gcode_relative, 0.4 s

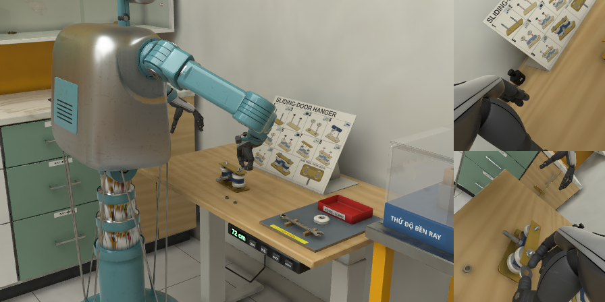R 386 -208 95, 0 0 -100, 28 96 0, 8, tips 18 30 106, 18 61 107, 7 44 67. L 418 199 143, 0 0 -100, -93 36 0, 96, tips 15 12 123, 21 -106 124, 4 -106 125. Base. Camera -779 -1623 749, 58 76 -31, 79 -61 0

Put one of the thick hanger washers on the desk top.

T1 G91 G1 X-12.2 Y-53.7 Z-38.0 A0.0 B0.0 C0.0 S5.2
